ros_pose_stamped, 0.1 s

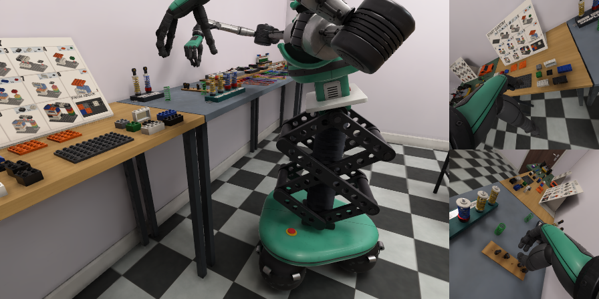R 613 -182 934, -2 1 -100, 13 99 1, 8, tips 16 37 123, 23 60 125, 6 60 124, -10 40 65, -22 39 59. L 362 431 1021, -1 -1 -100, -98 -19 1, 96, tips 15 12 123, 21 -106 124, 4 -106 125, -13 -107 122, -28 -104 102. Base. Camera 90 1010 1042, 28 -87 -41, -95 -30 -3
right_pose: {position: {x: 0.6131, y: -0.1825, z: 0.9341}, orientation: {x: -0.067, y: -0.998, z: -0.004, w: 0.009}}
right_gripper: {position: 0.0076}
right_thumb: {thumb_x: 0.0157, thumb_y: 0.0369, thumb_z: 0.1229}
right_index: {index_x: 0.0234, index_y: 0.0595, index_z: 0.1246}
right_middle: {middle_x: 0.0062, middle_y: 0.0595, middle_z: 0.1244}
right_ring: {ring_x: -0.0096, ring_y: 0.0404, ring_z: 0.0651}
right_little: {little_x: -0.0216, little_y: 0.0390, little_z: 0.0588}
left_pose: {position: {x: 0.3617, y: 0.4314, z: 1.0211}, orientation: {x: 0.773, y: -0.635, z: -0.002, w: 0.007}}
left_gripper: {position: 0.0960}
left_thumb: {thumb_x: 0.0151, thumb_y: 0.0120, thumb_z: 0.1231}
left_index: {index_x: 0.0211, index_y: -0.1057, index_z: 0.1242}
left_middle: {middle_x: 0.0040, middle_y: -0.1062, middle_z: 0.1253}
left_ring: {ring_x: -0.0125, ring_y: -0.1069, ring_z: 0.1216}
left_little: {little_x: -0.0281, little_y: -0.1044, little_z: 0.1022}
base: {forward: 0.0000, left: 0.0000, turn_left: 0.000}

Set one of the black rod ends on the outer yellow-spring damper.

right_pose: {position: {x: 0.6556, y: -0.1845, z: 0.8979}, orientation: {x: -0.022, y: -1.000, z: -0.002, w: 0.002}}
right_gripper: {position: 0.0148}
right_thumb: {thumb_x: 0.0150, thumb_y: 0.0315, thumb_z: 0.1239}
right_index: {index_x: 0.0238, index_y: 0.0617, index_z: 0.1254}
right_middle: {middle_x: 0.0062, middle_y: 0.0612, middle_z: 0.1252}
right_ring: {ring_x: -0.0097, ring_y: 0.0405, ring_z: 0.0661}
right_little: {little_x: -0.0215, little_y: 0.0391, little_z: 0.0598}
left_pose: {position: {x: 0.3615, y: 0.4315, z: 1.0210}, orientation: {x: 0.773, y: -0.635, z: -0.002, w: 0.007}}
base: {forward: -0.0001, left: 0.0000, turn_left: 0.000}
